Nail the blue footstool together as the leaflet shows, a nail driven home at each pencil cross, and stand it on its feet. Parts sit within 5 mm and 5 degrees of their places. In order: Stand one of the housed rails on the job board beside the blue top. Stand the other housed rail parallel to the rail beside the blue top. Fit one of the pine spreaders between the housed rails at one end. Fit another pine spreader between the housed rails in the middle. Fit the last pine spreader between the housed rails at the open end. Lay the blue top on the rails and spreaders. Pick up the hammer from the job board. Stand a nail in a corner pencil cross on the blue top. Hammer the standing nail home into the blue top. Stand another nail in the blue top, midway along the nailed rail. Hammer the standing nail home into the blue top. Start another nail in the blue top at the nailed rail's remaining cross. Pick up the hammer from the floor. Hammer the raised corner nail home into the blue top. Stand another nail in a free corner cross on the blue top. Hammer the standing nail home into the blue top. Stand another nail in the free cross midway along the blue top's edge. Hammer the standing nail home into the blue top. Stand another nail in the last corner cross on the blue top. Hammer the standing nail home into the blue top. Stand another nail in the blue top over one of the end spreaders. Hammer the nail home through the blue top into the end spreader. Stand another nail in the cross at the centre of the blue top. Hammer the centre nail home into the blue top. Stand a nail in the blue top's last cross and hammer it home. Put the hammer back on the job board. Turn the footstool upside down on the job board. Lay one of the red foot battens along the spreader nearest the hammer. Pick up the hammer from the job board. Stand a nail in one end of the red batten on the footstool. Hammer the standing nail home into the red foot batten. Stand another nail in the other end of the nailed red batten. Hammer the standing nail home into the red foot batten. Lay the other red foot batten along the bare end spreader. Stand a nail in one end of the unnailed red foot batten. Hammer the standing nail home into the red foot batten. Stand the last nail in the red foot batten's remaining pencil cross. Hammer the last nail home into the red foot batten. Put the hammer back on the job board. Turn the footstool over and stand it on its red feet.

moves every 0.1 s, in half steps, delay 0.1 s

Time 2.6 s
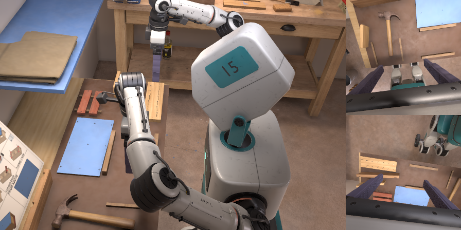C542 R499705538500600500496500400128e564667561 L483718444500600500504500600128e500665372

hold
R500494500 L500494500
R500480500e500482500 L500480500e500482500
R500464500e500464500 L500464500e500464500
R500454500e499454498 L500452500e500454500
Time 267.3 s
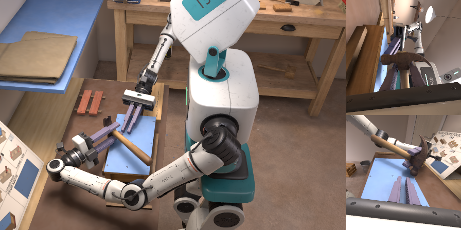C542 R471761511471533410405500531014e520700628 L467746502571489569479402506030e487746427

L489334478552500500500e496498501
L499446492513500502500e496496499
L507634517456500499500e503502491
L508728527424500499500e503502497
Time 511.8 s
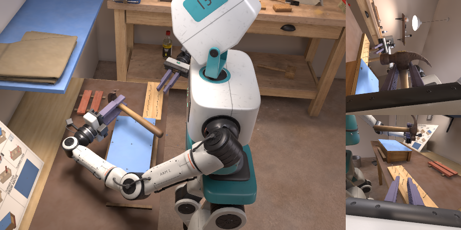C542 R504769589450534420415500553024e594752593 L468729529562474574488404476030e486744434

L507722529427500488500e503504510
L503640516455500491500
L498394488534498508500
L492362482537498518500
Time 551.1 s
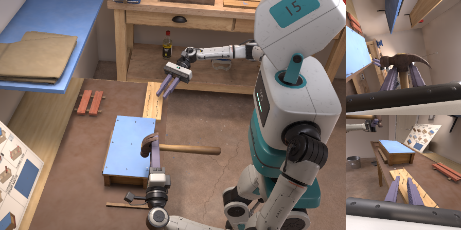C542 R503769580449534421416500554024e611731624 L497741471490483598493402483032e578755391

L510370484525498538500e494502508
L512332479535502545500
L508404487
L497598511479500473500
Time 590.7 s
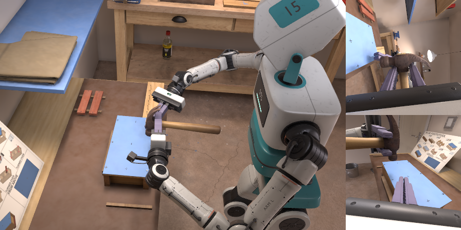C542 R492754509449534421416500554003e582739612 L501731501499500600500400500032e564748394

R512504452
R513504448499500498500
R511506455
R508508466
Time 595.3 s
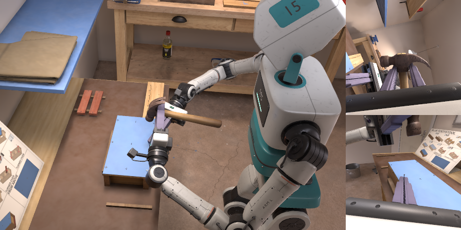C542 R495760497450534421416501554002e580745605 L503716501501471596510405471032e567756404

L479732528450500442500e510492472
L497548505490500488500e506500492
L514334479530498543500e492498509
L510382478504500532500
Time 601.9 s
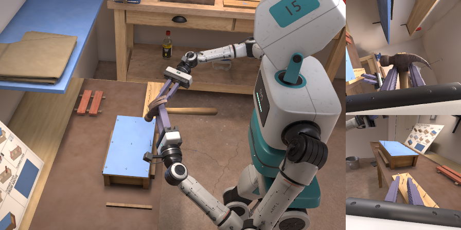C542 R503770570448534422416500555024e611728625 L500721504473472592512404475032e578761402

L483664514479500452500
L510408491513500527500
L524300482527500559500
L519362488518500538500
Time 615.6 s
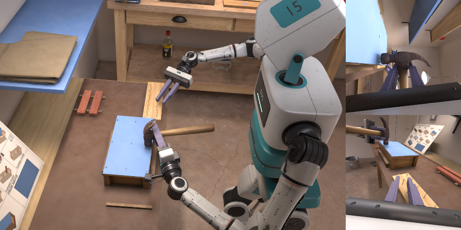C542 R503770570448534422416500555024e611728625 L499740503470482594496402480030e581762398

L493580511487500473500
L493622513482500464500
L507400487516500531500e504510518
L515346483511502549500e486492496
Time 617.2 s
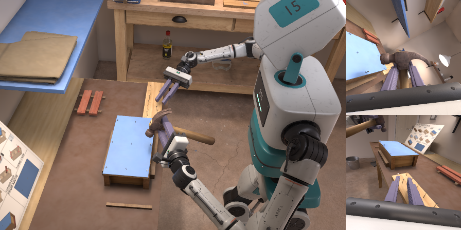C542 R503769570448534422416500555024e611728625 L506734502470499595552416516030e578752387

L523490499467500607500e518514505
L521490500469500600500e517514507
L513494500480500563500
L504500499494500521511
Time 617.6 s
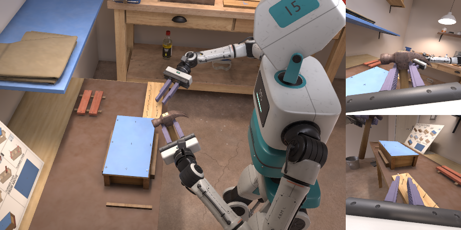C542 R503769570448534422416500555024e611728625 L510733502471500596592472528030e582754388

hold
hold
hold
hold
hold
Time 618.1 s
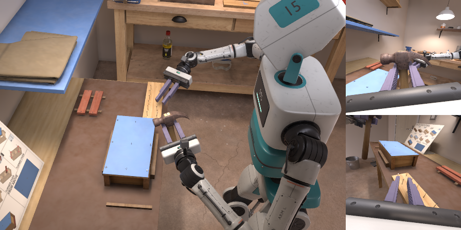C542 R503770570448534422416500555024e611728625 L510733502471500596592472528030e582755388

hold
hold
L501498502500500500460
L501498502500500500460
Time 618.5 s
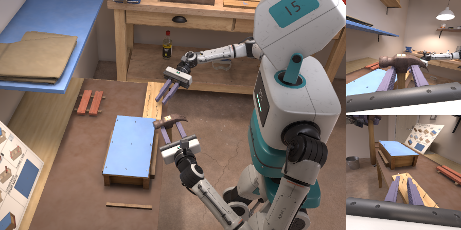C542 R503770570448534422416500555024e611728625 L510733502471500596592472528042e582755388

L500496500500500500460
hold
hold
L500500500499498503467
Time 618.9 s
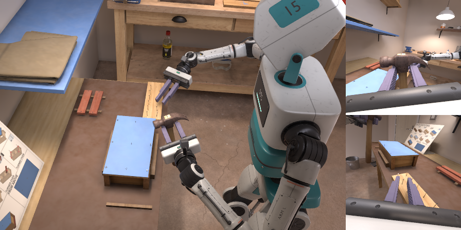C542 R503770570448534422416500555024e611728625 L510733502471500596592472528033e582755388

L500500500502500493500
L494500500515500453500
L484504501527500414500
L477506501532500397500e479482492
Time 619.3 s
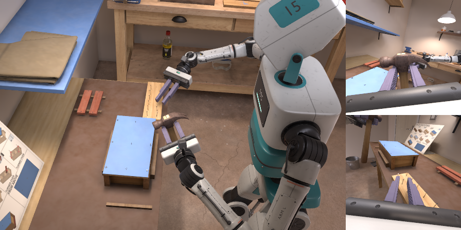C542 R503769570448534422416500555024e611728625 L509734502470500596582449525033e580754387

L475508500533500393500
L466510500533500393500
L463512501531500400500
L473506502519500440500
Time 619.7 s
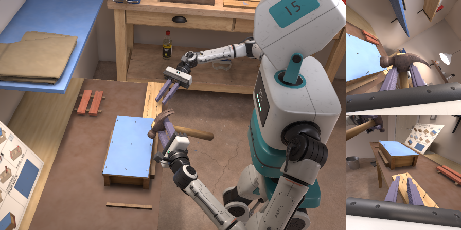C542 R503769570448534422416500555024e611728625 L502736502470499595518402505033e575750387

L492500501506500479500
hold
hold
L500498500
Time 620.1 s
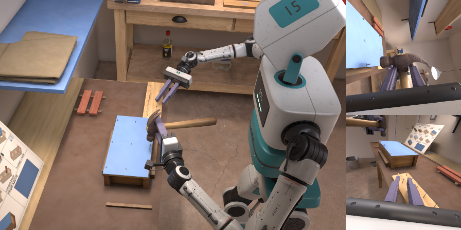C542 R503770570448534422416500555024e611728625 L500737502470500595500400500033e574750387

hold
L500496500
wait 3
L500460500528502516500
L499424496556504532500
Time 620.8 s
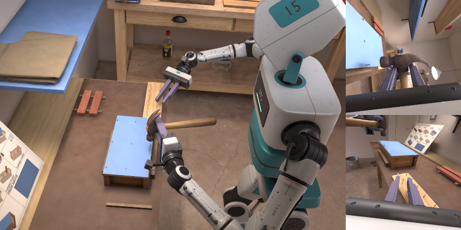C542 R503769570448534422416500555024e611728625 L500736502471497596502400498033e576754392

L497426490558502532500
L498458492535500518500
L495542504503498489500
L484688522474500443500e519494467
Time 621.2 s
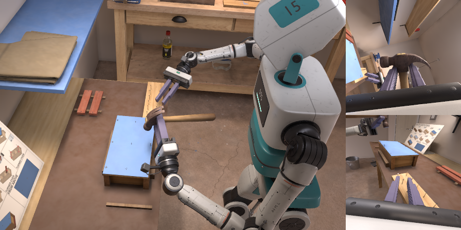C542 R503770570448534422416500555024e611728625 L499725501476462589518408466033e582766408

L485696519471500442500
L503464495506500511500
L515344483523500553500e490510528
L512344484525500545500
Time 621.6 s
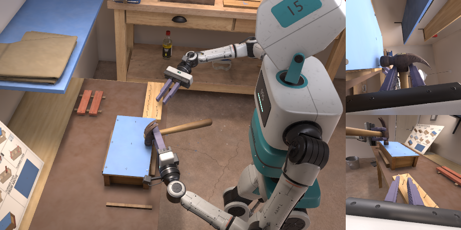C542 R503770570448534422416500555024e611728625 L498737502472471591507404472032e582766407

L504496501500500500500
L485682519476500445500
L483698520473500441500e517494474
L505464494506500511500e499500503
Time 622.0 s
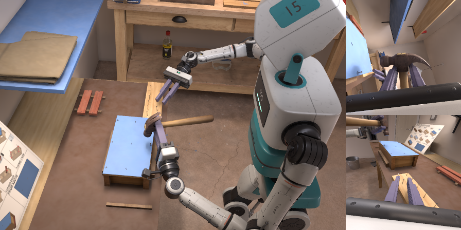C542 R503769570448534422416499555024e611728625 L498746504470477592497403475033e584765405

L515342483521498552500e486504521
L510342484525500545500e482506529
L504496501500500500500e500498500
L485682517476500445500e519496473
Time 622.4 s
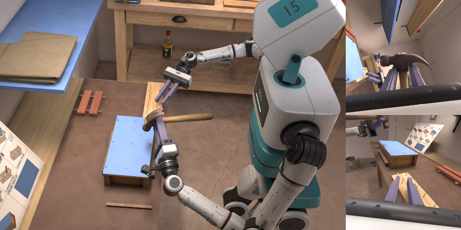C542 R503770570448534422416500555024e611728625 L499725502475464590517407467032e582765407

L483696518473500441500
L503462495506500511500
L515344483518498551500e486504521
L511342482525500545500e483504524
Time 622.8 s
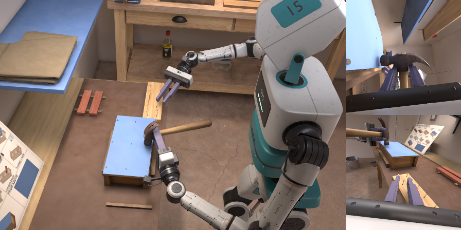C542 R503770570448534422416500555024e611728625 L498737503471471591506404472031e583766407

L504496501500500500500e499498498
L483682520474500445500e517494474
L483696520473500441500e513494475
L505462494508500512500e501504508
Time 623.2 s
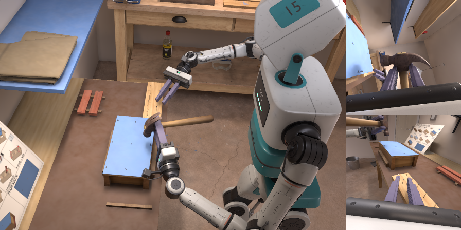C542 R503769570448534422416499555024e611728625 L498746504470478593497403475031e583765405

L515342481518498551500e487504519
L511342482523500545500e482502523
L504494499500500500500e499498498
L485682519476500445500e519498475
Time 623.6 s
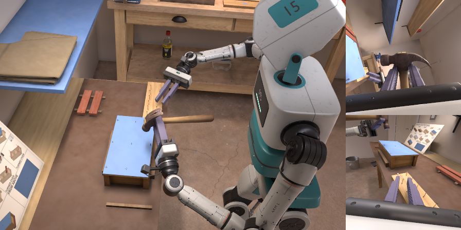C542 R503769570448534422416500555024e611728625 L499726502475464590517407468031e582765406

L483696520476500443500e516496476
L503462495508500512500e501502508
L514340479521498552500e490506526
L511342482523500545500e483504524
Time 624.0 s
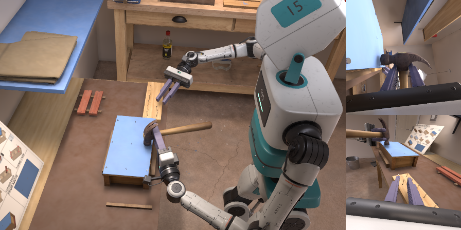C542 R503770570448534422416500555024e611728625 L498738503471471591506404472031e583766407

L504496501500500500500e499500498
L483682520476500445500e519498475
L483696518474500443500e516494476
L505462494506500513500e501502508
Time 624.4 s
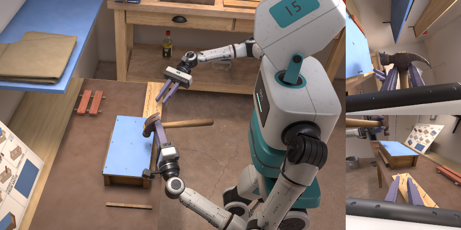C542 R503769570448534422416500555024e611728625 L497747504469479593495403477031e583765404

L514324477525498553500e490506526
L513338481524500543500e482502523
L504500501499500498500e501498496
L483684520474500445500e518496469
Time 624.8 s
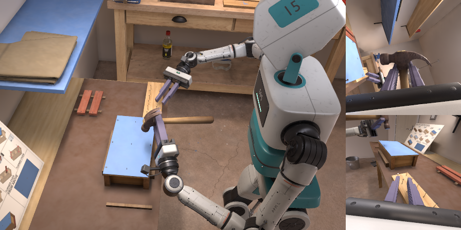C542 R503769570448534422416500555024e611728625 L499726502475463590517407467030e582766407

L483696520473500441500e512494473
L505462494506500511500e500502506
L514328477521498552500e487502519
L511338482525500545500e483504524
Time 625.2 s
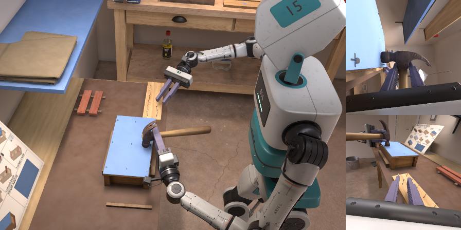C542 R503770570448534422416500555024e611728625 L498738503471472591506404472030e583766407

L503498501500500500500
L483682520474500445500e517496474
L483698520473500441500e515494474
L505464494508500512500e500502506
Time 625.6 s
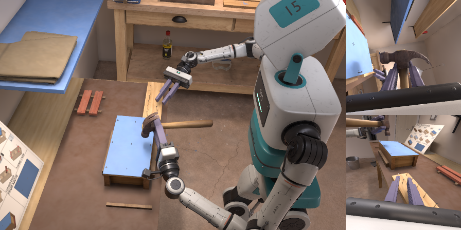C542 R503769570448534422416500555024e611728625 L498748504470479593495403477030e584765405

L514328477523498552500e485502519
L510336480525500545500e483504524
L504496499500500500500e502500499
L483684520475500447500e519498475
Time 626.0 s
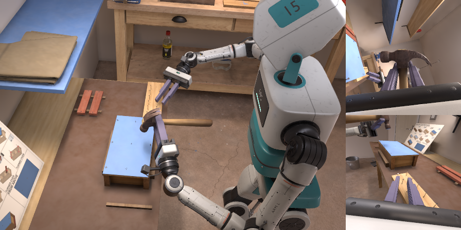C542 R503770570448534422416500555024e611728625 L499726501475464590517407467030e582765406

L483696520474500443500e514496477
L505460494508500512500e501504508
L512340479510498545500e482488491
L514388491484502522500e459450436
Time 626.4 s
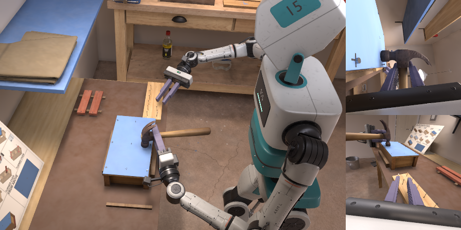C542 R503770570448534422416500555024e611728625 L498738503471471591506404472029e582765405

L512518505444500482500
L506552498453496477500
L498520494482498489500
L502500499497500499500
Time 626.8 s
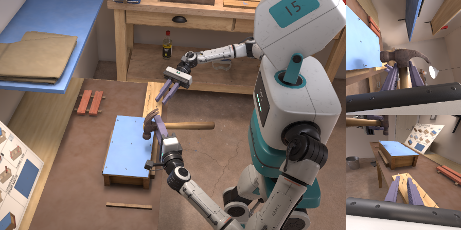C542 R503770570448534422416500555024e611728625 L500737502470500595500400500029e574749387

hold
hold
L521490500485500547500
L537482499470500591500
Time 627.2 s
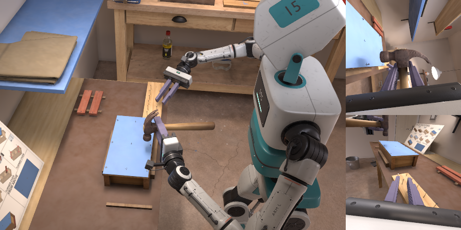C542 R503770570448534422416500555024e611728625 L500737502470500595504400501029e575750387

L539482498467500607500e525510494
L529486499467500607500e521512500
L523490499467500607500e518516505
L519492500469500600500e516514505
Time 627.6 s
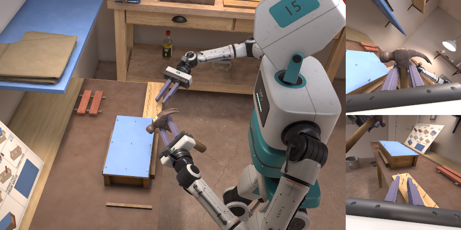C542 R503770570448534422416500555024e611728625 L508734502470500595574437523029e580753386

L513496500480500563500e509508503
L504498501492500521512e503502501
hold
hold
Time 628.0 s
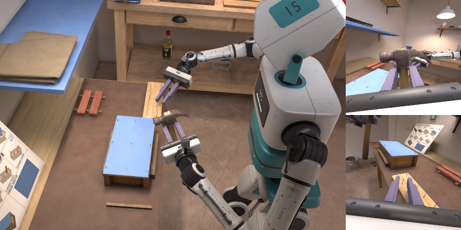C542 R503769570448534422416500555024e611728625 L510733502470501595592473529029e582754387

hold
hold
hold
L500496500502500499460
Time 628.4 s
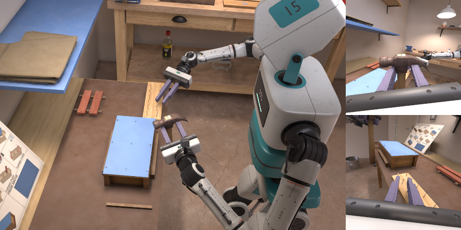C542 R503770570448534422416500555024e611728625 L510733502470501595592473529042e581754387

L500498500502500499460
L500498500500500500460
hold
L502496499501502502490
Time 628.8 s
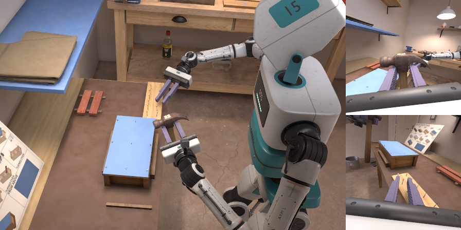C542 R503770570448534422416500555024e611728625 L510733502470501595591472529033e581754387

L502498499501500502490
L500500500502500493490
L492500501515500455500
L484502501527500414500
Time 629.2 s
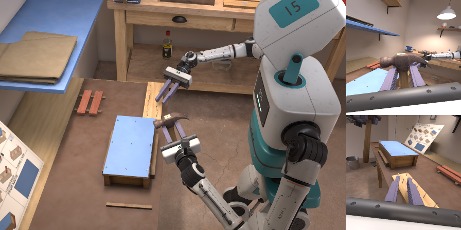C542 R503769570448534422416500555024e611728625 L510734502470500595590466528033e581754387

L480506502532500395500e479482492
L475508502533500393500e477482495
L466510500535500392500e475484502
L460512500532500402500e473488507
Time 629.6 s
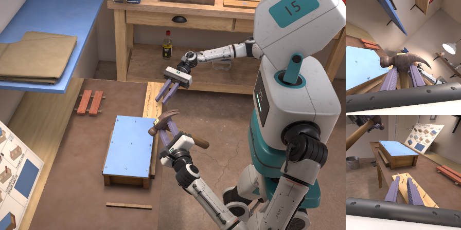C542 R503769570448534422416500555024e611728625 L504736502470500595537408512033e576750386

L473508502519500440500e480492504
L492502501506500479500e494496500
L502496499
hold
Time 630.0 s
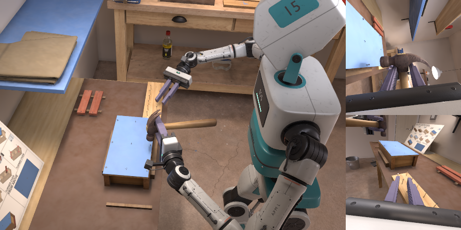C542 R503769570448534422416500555024e611728625 L500737502471500596500400500033e574749387

hold
hold
L501454497529502512500
L501418491553504521500
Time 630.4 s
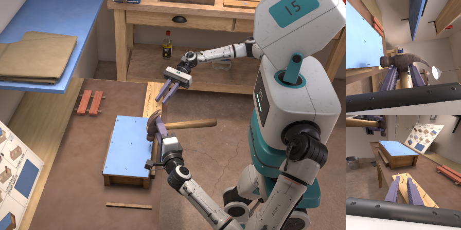C542 R503770570448534422416500555024e611728625 L500733502472491596504400492033e576753391

L499442490541500516500
L497502499513498500500
L488640516480500458500
L484730524465500429500e492480467
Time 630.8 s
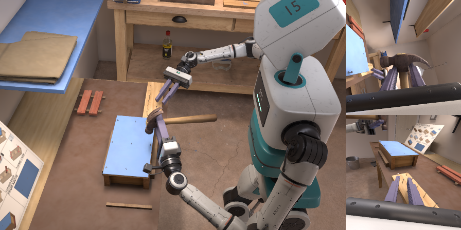C542 R503769570448534422416500555024e611728625 L499739503470483594497402481032e581761398

L497548503493500485500e498494488
L515364481519500546466e503510516
L510336484526502550500
L509442495507500515500
